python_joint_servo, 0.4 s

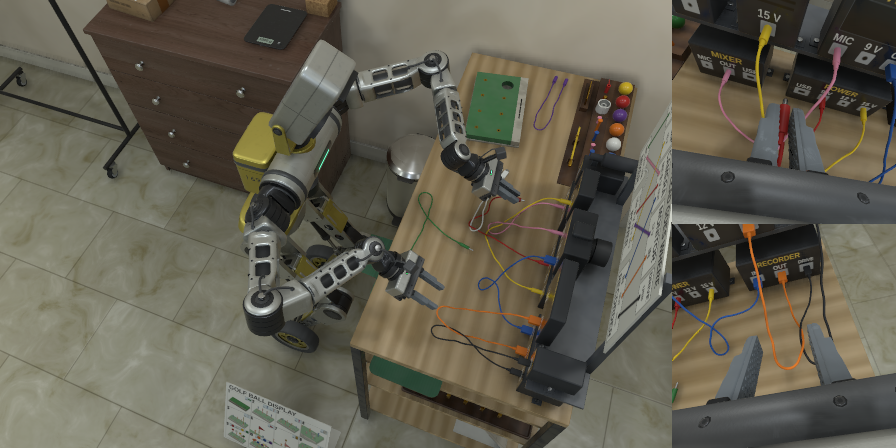R joints 125 63 -123 131 44 -62 -96, 500 -241 1005, 82 -2 -57, -2 -100 0, 45. L joints 103 30 -103 98 -135 69 84, 616 113 1004, 82 5 -57, 5 -100 -1, 11. Torso joints 346. Base. Camera 582 -847 2292, -26 47 -84, 93 37 -7
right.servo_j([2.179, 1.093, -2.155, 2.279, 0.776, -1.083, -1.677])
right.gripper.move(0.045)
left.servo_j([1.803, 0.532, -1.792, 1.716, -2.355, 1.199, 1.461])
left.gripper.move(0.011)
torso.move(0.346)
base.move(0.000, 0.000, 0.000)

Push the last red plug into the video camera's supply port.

right.servo_j([2.179, 1.093, -2.155, 2.278, 0.777, -1.082, -1.677])
left.servo_j([1.787, 0.233, -1.761, 1.393, -2.283, 1.164, 1.389])
left.gripper.move(0.000)
